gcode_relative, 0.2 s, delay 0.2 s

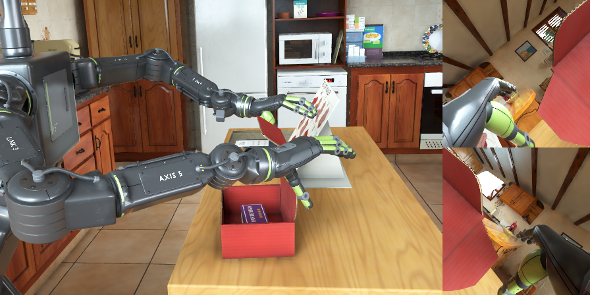R 668 -242 204, 68 24 -69, 60 34 72, 96, tips 15 -12 123, 21 106 124, 4 106 125, -13 107 122, -28 104 102. L 676 154 208, 70 -23 -68, -59 35 -73, 96, tips 15 12 123, 21 -104 125, 4 -106 126, -12 -107 122, -28 -104 102. Base. Camera 478 -1135 518, 0 96 -27, 100 -1 -4

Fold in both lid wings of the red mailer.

T1 G91 G1 X-0.1 Y3.2 Z0.0 A0.0 B-0.3 C0.0 S96.0
T2 G91 G1 X-0.7 Y-3.2 Z0.4 A0.2 B-0.2 C0.0 S96.0
